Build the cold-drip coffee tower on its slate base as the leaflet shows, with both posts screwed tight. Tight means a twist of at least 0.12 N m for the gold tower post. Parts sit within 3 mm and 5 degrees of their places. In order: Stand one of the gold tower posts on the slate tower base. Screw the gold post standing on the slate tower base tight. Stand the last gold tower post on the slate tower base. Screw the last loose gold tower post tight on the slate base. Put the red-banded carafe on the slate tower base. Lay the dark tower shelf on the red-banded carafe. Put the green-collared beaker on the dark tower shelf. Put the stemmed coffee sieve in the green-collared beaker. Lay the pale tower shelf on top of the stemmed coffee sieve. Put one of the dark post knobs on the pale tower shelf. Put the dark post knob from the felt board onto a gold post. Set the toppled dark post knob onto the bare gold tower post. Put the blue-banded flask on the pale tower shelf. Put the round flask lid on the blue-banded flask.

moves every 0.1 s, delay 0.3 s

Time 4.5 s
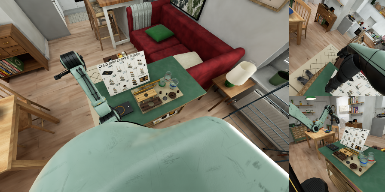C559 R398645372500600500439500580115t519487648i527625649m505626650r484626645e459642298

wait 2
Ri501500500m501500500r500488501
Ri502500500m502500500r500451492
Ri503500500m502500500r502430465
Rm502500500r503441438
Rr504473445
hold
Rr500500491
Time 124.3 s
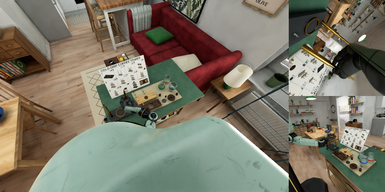C559 R467688357460498592408499460007t519542648i532568650m507569650r487551567e493663238

hold
hold
R499503500500500501500
R499506500
R499507501501500501500
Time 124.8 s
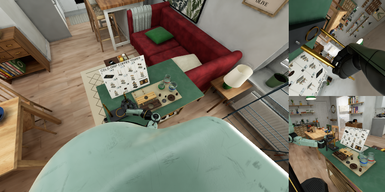C559 R468690353454500589411500454007t519542648i532568649m507569650r487551567e493663239

R499505501
R500503500500500501500
hold
hold
hold
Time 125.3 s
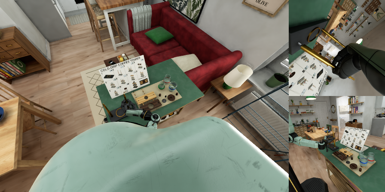C559 R468693353454498589411499454007t519542648i532568649m507569650r487551567e493663240

hold
R500499499
R500500499
R501502499
R501503500
R500503500
R499503500
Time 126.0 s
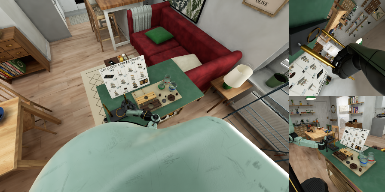C559 R468693353454498589411498454007t519542648i532568649m507569650r487551567e493663240

R499504500
R500505500t504533486i495481492m500483492
R500500500
hold
hold
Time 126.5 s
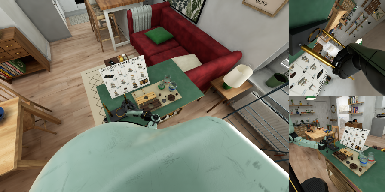C559 R468694353454498589411498454007t518542648i531568649m507569650r487551567e494664241

hold
hold
hold
R500500500
R500498500
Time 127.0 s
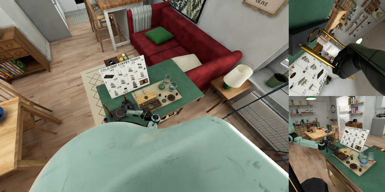C559 R468694353454498589411498454007t518542648i530568650m508569650r487551567e493663240

hold
R500498500
Rt505533486i497482492m499484491
R499501500
R499502500
R500502500
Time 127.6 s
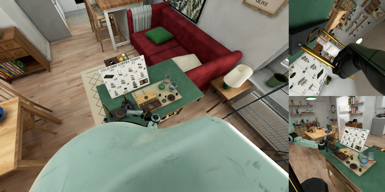C559 R468693353454499589411498454007t518542648i530568650m508569650r487551567e493663240

R500503500
R500504500
R500505500
R500500500
hold
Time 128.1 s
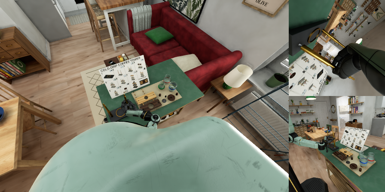C559 R468694353454498589411498454007t518542648i531568650m508569650r487551567e493664240

hold
Rt506533486m499484492
hold
hold
R500500500
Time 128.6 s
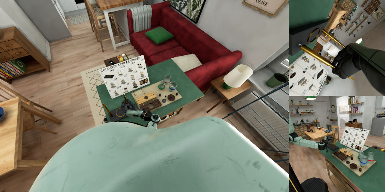C559 R468694353454498589411498454007t519542648i531568649m508568650r487551567e493663240

R500499500
R500498499
hold
hold
R499501500
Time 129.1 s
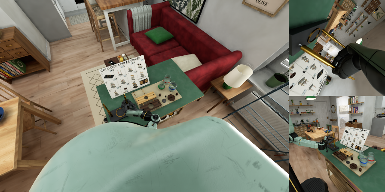C559 R468694353454499589411498454007t519542648i531568650m508568650r487551567e493663239

R499502500
R500502500
R500504500
R500505500
R500500500500500500500
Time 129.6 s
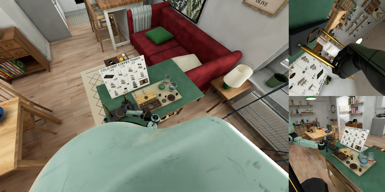C559 R468694353454498589411498454007t519542648i531568650m508568650r487551567e493663240

hold
hold
hold
Rt506533486i495481492
hold
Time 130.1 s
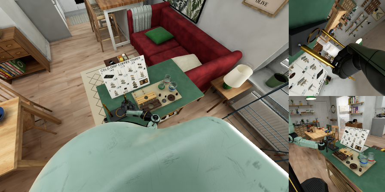C559 R468694353454498589411498454007t519542648i531568650m508568650r487551567e493663240

hold
R500499500i498483492
R500497500
hold
R502499500
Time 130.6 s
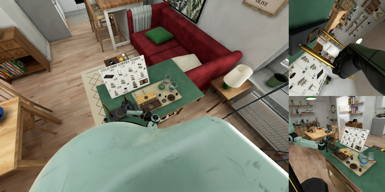C559 R468694353454498589411498454007t519542648i528568650m508568650r487551567e493663240

R502500500
R501502500
R500503500
R500503500
R500502499
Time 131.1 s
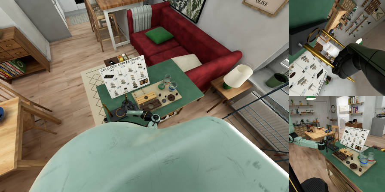C559 R468694353454498589411498454007t520542648i528569649m508568650r487551567e493663240

R500502499
R500503500
R500503500
Rt504533486
hold
